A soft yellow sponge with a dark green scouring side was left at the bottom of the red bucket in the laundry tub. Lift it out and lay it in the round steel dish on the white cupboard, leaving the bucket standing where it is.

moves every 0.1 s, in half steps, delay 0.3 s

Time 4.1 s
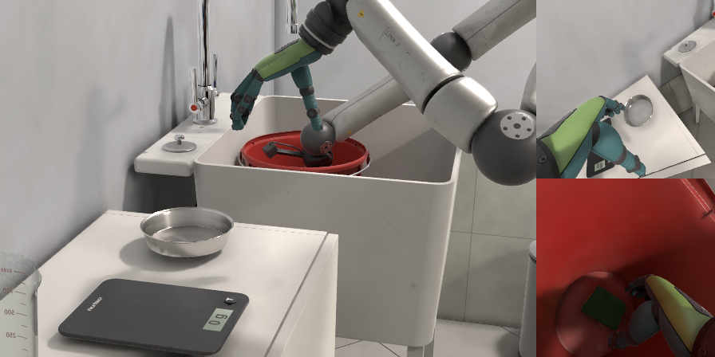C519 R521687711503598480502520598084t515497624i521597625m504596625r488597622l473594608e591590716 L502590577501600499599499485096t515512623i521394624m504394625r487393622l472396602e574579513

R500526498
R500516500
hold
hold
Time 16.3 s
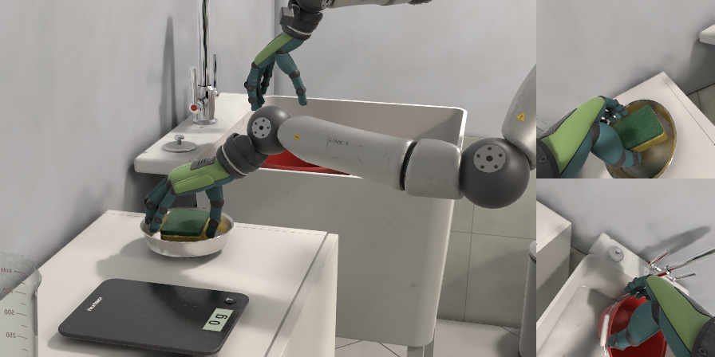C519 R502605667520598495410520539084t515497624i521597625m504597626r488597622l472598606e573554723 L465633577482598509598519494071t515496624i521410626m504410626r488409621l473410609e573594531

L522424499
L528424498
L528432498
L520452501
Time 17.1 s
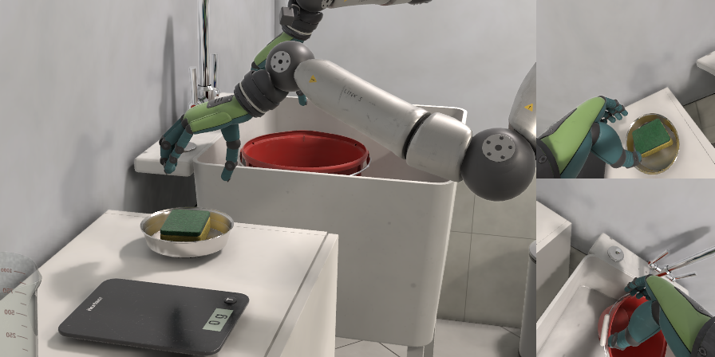C519 R502605667520598495410520539084t515497624i521597625m504597626r488597622l472598606e573554723 L472608577481598509598519494070t515496624i521410626m504410626r488410621l473410609e573588524

hold
hold
hold
hold
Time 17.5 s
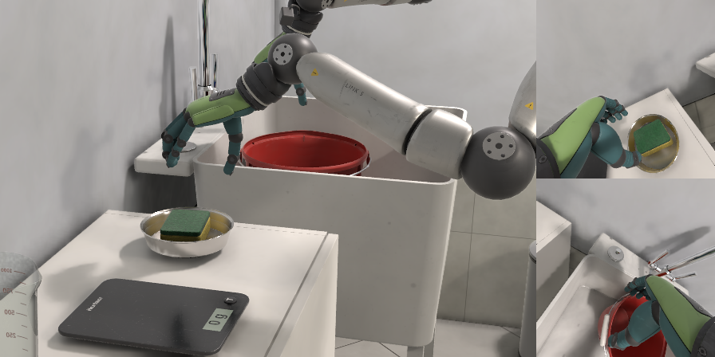C519 R502605667520598495410520539084t515497624i521597625m504597626r488597622l472598606e573554723 L473606576481598509598519494070t515496624i521410626m504410626r488410621l473410609e573588523

hold
hold
hold
hold
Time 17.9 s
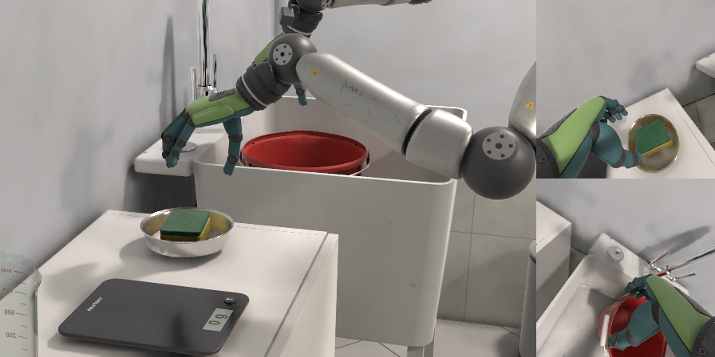C519 R502605667520598495410520539084t515497624i521597625m504597626r488597622l472598606e573554723 L473606576482598509598519494070t515496624i521410626m504410626r488410621l473410609e572588523

hold
hold
hold
hold
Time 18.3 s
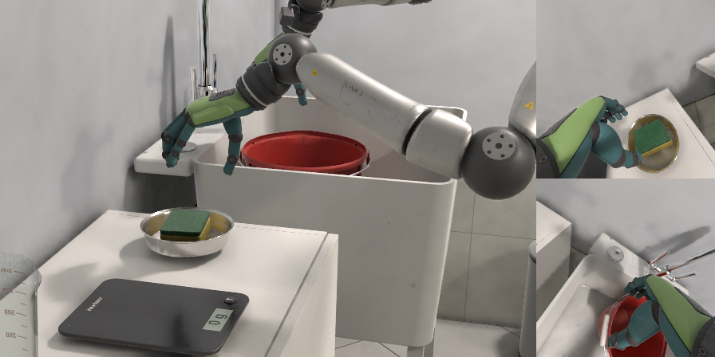C519 R502605667520598495410520539084t515497624i521597625m504597626r488597622l472598606e573554723 L473606576481598509598519494070t515496624i521410626m504410626r488410621l473410609e572588523

done
